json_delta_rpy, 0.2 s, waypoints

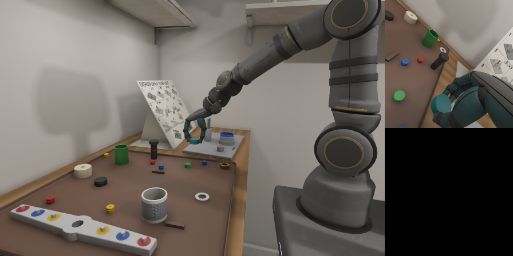R 436 -157 81, 0 0 -100, 98 -22 0, 27, tips 13 18 104, 20 59 105, 5 56 105. Base. Camera 260 514 283, 26 -94 -23, -96 -27 3

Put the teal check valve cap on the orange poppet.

{"arm": {"position": {"x": -37.6, "y": -51.8, "z": -2.7}, "rotation": {"roll": 0.1, "pitch": 0.2, "yaw": -2.0}, "grip": 0.15, "thumb": {"thumb_x": 0.8, "thumb_y": 8.2, "thumb_z": -1.3}, "index": {"index_x": -0.4, "index_y": -3.5, "index_z": -0.4}, "middle": {"middle_x": 0.8, "middle_y": -3.9, "middle_z": -0.8}}, "base": {"forward": -0.1, "left": 0.1, "turn_left": 0.0}}
